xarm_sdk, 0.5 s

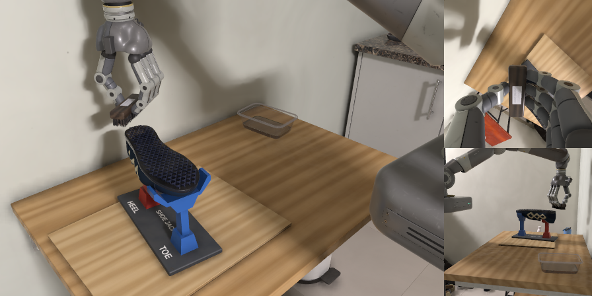R 693 284 249, -1 0 -100, -78 -63 1, 28, tips 0 -28 176, 30 23 178, 0 23 177, -30 24 177. Base. Camera -90 613 588, 70 -52 -49, -60 -80 -1
arm.set_servo_cartesian([693.0, 283.9, 249.3, 179.6, 0.2, -50.8])
arm.set_gripper_position(156)
arm.move_thumb(0.0, -28.1, 175.8)
arm.move_index(30.3, 22.5, 177.6)
arm.move_middle(0.0, 23.1, 177.2)
arm.move_ring(-30.3, 24.2, 177.3)
base.move(0.0, 0.0, 0.0)

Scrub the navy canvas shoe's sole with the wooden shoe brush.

arm.set_servo_cartesian([626.0, 287.6, 236.5, 179.9, 0.2, -50.9])
arm.set_gripper_position(73)
arm.move_thumb(0.0, -4.8, 167.6)
arm.move_index(30.3, 8.7, 172.7)
arm.move_middle(0.0, 8.1, 171.5)
arm.move_ring(-30.3, 13.9, 174.1)
